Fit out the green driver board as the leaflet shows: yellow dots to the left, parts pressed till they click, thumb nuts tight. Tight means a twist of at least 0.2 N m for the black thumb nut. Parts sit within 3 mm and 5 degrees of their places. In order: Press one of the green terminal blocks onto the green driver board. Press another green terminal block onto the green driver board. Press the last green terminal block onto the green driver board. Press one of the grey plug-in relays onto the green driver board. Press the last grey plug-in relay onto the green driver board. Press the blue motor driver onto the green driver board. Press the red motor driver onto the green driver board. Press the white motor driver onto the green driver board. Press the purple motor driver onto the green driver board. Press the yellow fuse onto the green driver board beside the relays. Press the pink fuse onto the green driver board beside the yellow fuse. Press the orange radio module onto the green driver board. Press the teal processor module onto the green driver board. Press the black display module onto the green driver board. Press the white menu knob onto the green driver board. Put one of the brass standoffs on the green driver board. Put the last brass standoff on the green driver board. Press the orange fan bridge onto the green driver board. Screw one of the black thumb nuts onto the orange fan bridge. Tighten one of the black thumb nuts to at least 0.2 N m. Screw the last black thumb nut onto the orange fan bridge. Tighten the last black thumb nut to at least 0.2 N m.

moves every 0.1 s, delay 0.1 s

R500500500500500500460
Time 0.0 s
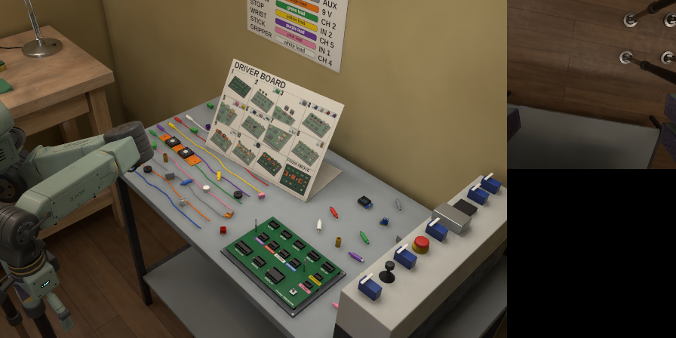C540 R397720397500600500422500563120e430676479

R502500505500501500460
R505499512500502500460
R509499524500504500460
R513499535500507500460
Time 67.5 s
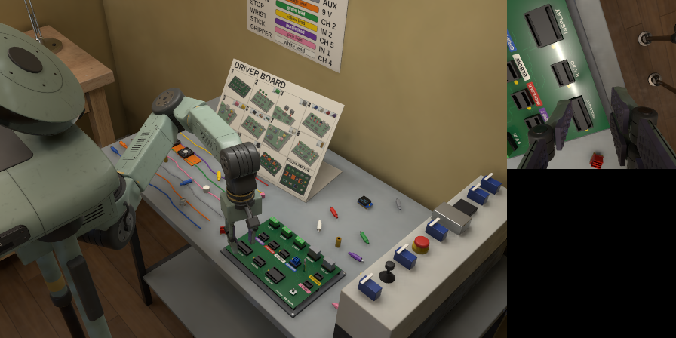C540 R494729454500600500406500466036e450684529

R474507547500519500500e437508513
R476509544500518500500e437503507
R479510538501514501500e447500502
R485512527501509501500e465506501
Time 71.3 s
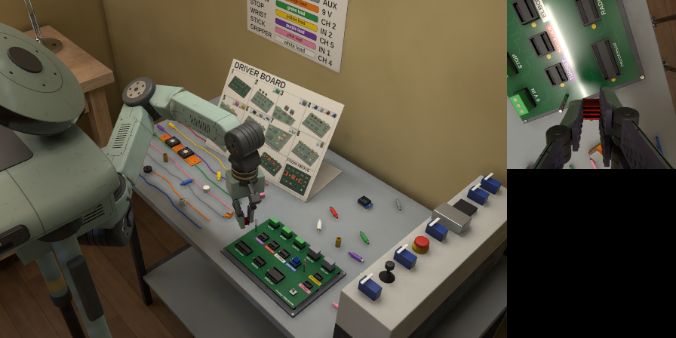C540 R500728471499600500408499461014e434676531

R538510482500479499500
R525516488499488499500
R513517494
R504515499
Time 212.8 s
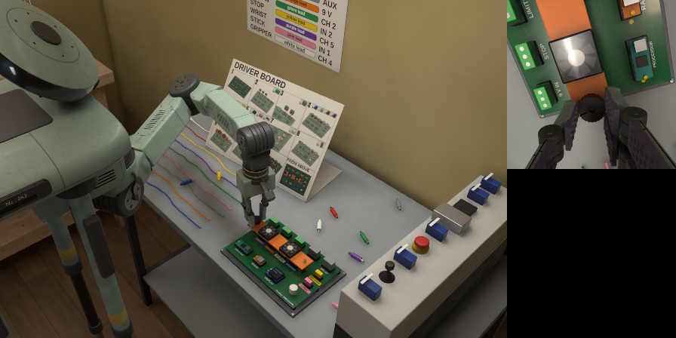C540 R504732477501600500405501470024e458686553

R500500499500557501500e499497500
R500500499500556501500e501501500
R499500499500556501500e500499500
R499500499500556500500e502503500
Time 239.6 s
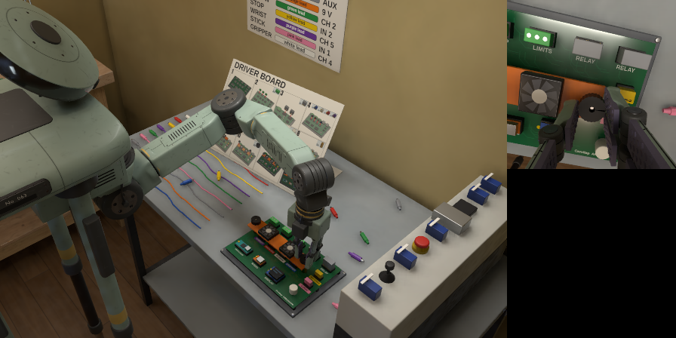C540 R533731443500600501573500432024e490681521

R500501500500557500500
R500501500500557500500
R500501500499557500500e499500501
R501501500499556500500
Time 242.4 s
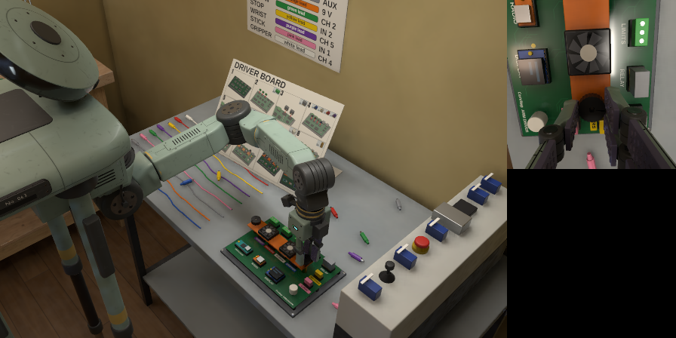C540 R533731443500600500579500561024e492689521

hold
R500500500500499500500
R500500501
hold
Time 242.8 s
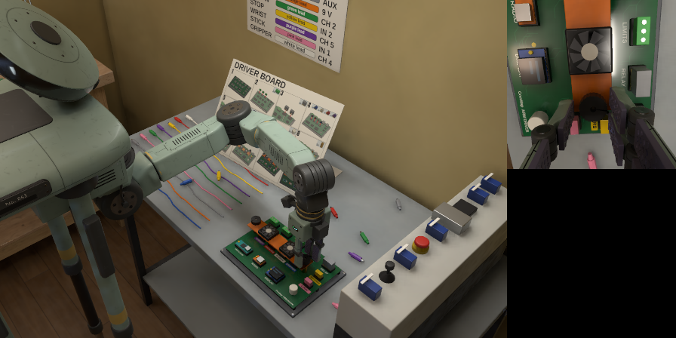C540 R533732442500600500579500561033e492689520

R500500501500494500500
R500499500500483500500
R500498500500468500500
R500499500500455500500
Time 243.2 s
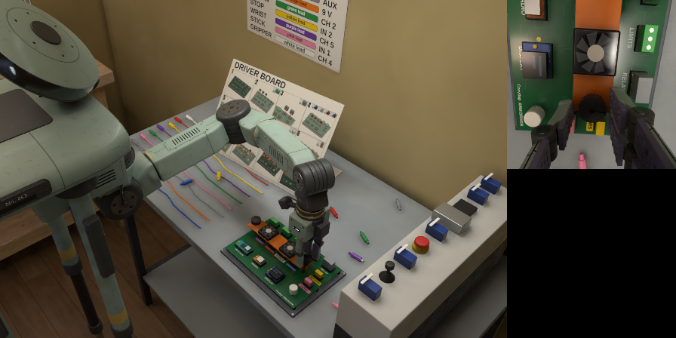C540 R533732442500600500567500574033e492688521

R500500500500447500500
R500500500500445500500
R500499500500444500500e494482499
R500500501500444500500
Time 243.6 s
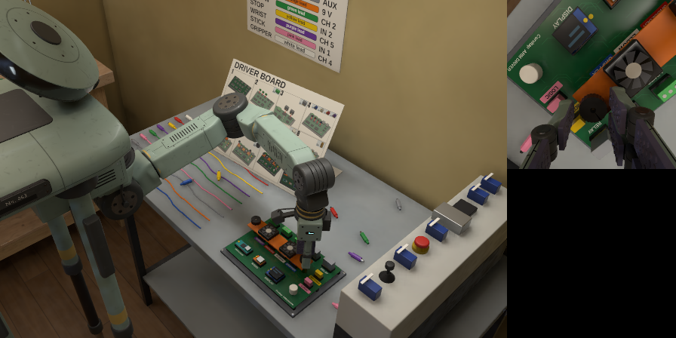C540 R533731442500600500496500600033e490683521

R500500501500444500500
R500500500500444500500e496491500
R500500500500444500500e499499501
R500500500500444500500
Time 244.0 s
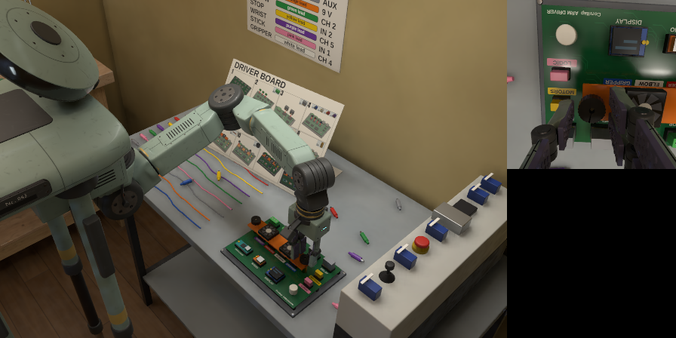C540 R533731443500600500417500555033e488677520

R500500500500445500500e501503501
R500500500500444500500
R500501500500445500500e499499501
R500500500500445500500e500502501
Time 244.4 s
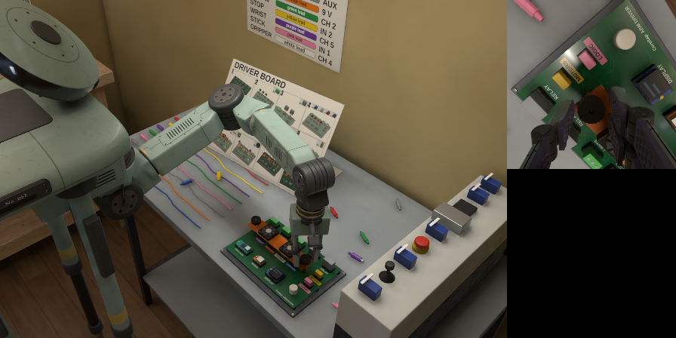C540 R533731443500600500401500487033e488677520

R500499500500445500500e499500501
R500500500500445500500e500503501
R500500500500443500500
R500500500500444500500e499498500
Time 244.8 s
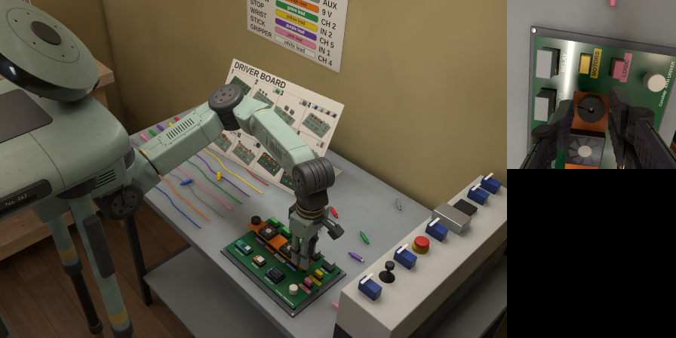C540 R533731443500600500451500413033e488677521

R500499501500443500500e501501500
R500500500500445500500e500499500
R500501500500445500500e501502500
R500500500501444500500e500500500
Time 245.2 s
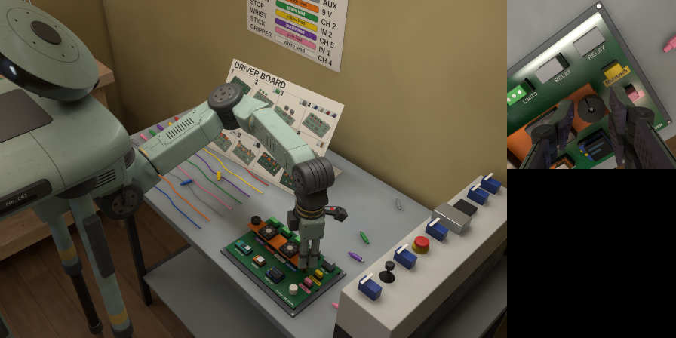C540 R533731443500600500521500402033e488676521

R500500500500444500500e502503499
R500500499500444500500e501502500
R499500500500443500500
R500500500500445500500
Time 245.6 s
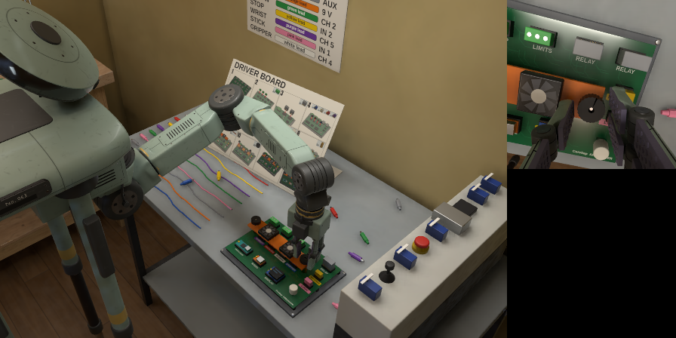C540 R533731443500600500587500450033e488677521

R500500500500451500500e500499499
R500500500500461500500
R500501500500475500500e501503500
R500500500500489500500
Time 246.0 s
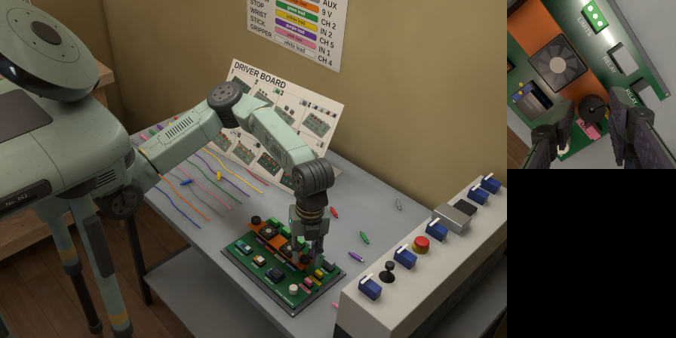C540 R533731443500600501599500513033e487675520

hold
hold
R500500500500501500489
hold
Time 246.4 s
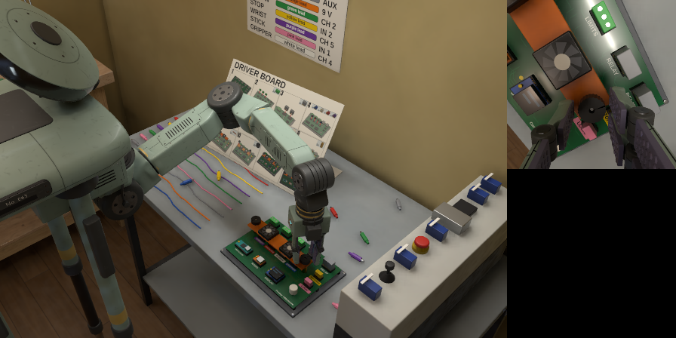C540 R533732443500600500598500518033e487675520

R500500500500500500500
hold
R500500500500500500495
hold
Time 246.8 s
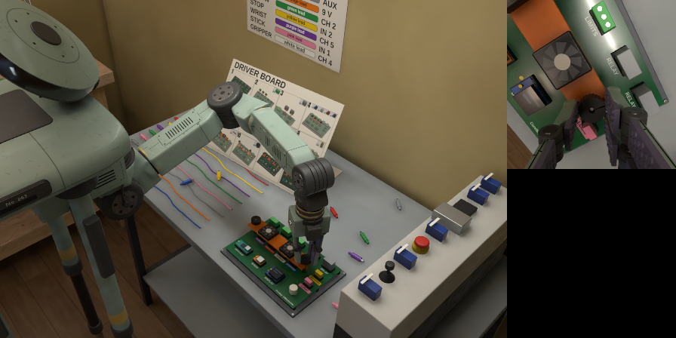C540 R533731443500600500598500518024e487675520

R500500500500506500500
R500500500500517500500
R500500500500532500500
R500500500500545500500
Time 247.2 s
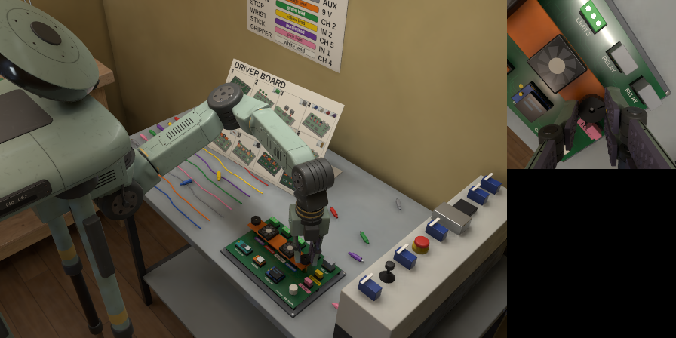C540 R533731443500600500600500501024e488676520

R500500500500553500500
R500500500500556500500
R500500500500557500500e506517501
R501500500500557500500
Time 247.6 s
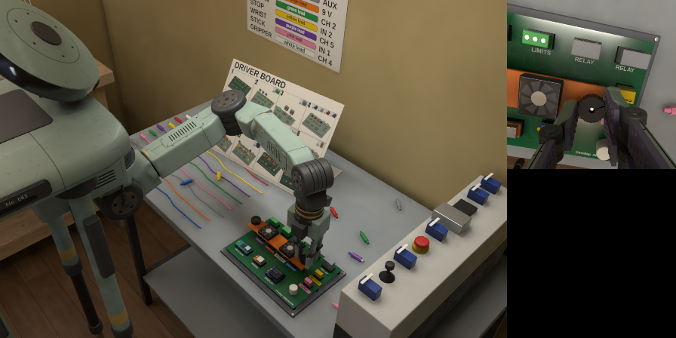C540 R533732443500600500571500430024e489681521

R501500500500556500500
R501500500500556500500e502507500
R501500500500556500500e500499500
R501500499500555500500
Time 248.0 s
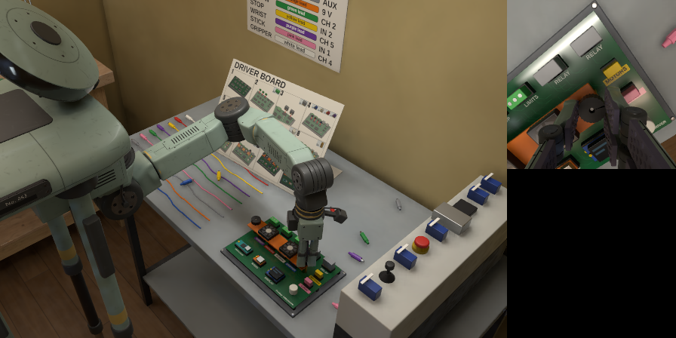C540 R533732443500600500495500400024e491687521

R500500499500555500500
R500500499500557500500e499496499
R500500499500557500500
R500500499500556500500
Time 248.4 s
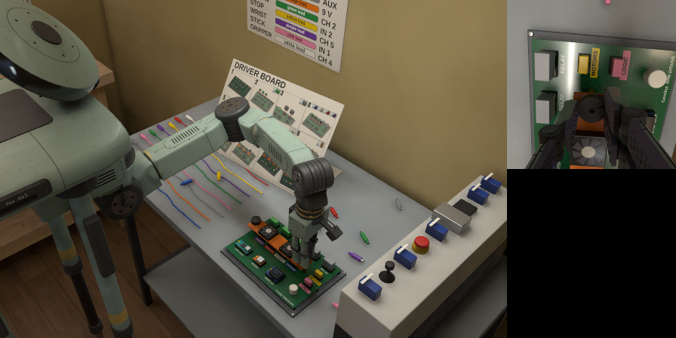C540 R533732443500600500423500436024e491687521

R500500499500557500500e500497499
R500500499500557500500
R500500499500557500500
R500500499500557500500e500498499
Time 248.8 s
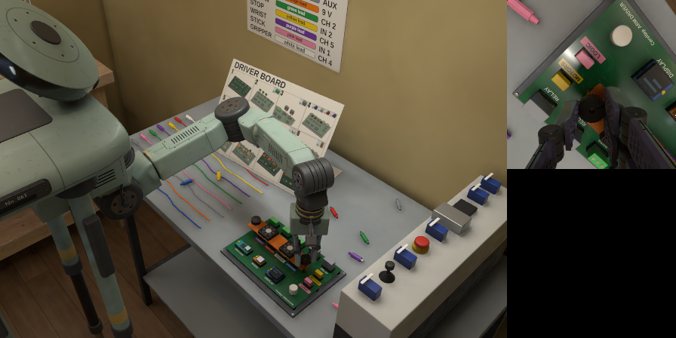C540 R533732443500600500401500514024e491687521

R500500499500557500500e499494499
R500500499500557500500
R500500499500558500500e500499499
R499500499500557500500e499496499
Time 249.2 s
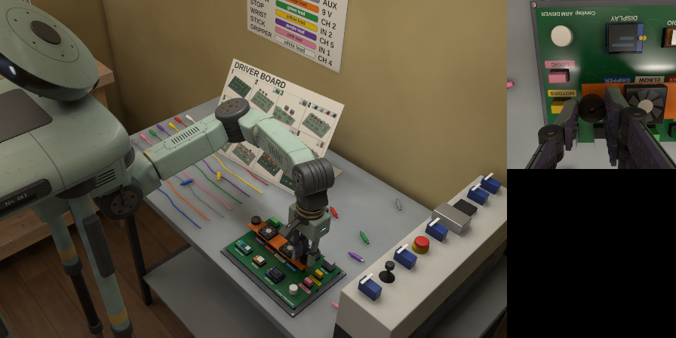C540 R533732443500600500445500584024e491687521

R499500499500556500500
R499500499500556500500e502503499
R499500500500556500500e499496500
R500500500500556500500
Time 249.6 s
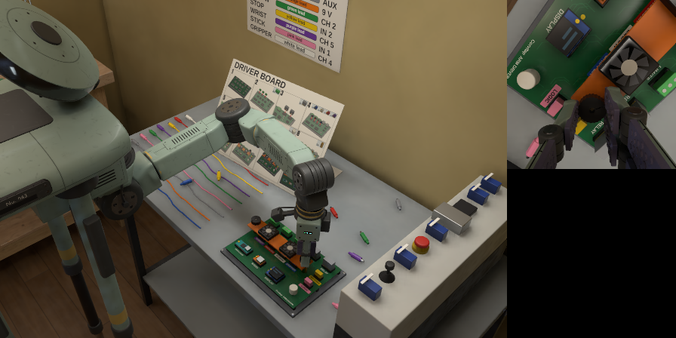C540 R533732443500600500525500597024e491687521

R500500500500551500500
R500500500500539500500
R500500500500524500500
R500500500500510500500
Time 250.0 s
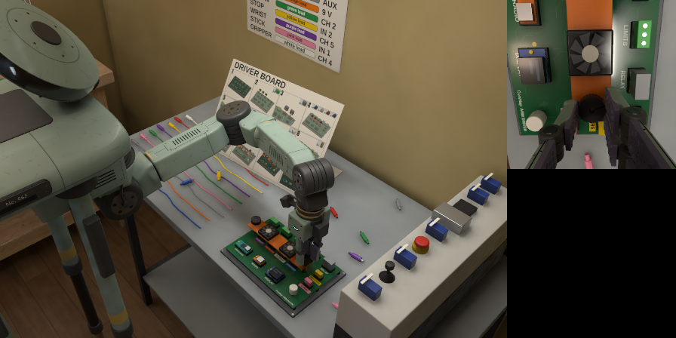C540 R533732443500600500580500561024e492689521

hold
hold
R500500500500500500510
R500500500500500500509
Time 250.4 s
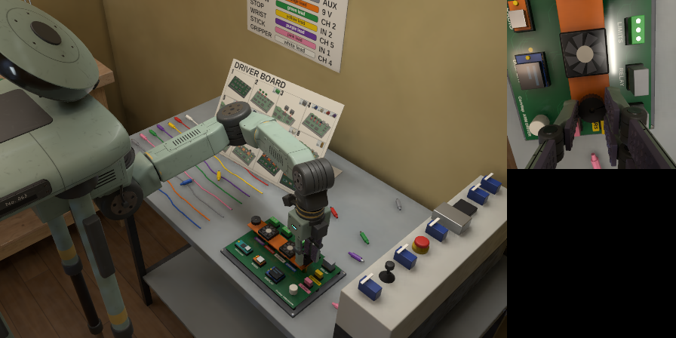C540 R533732443500600500582500557024e492690521

hold
hold
R500500500501498500500
R500499500501488500500
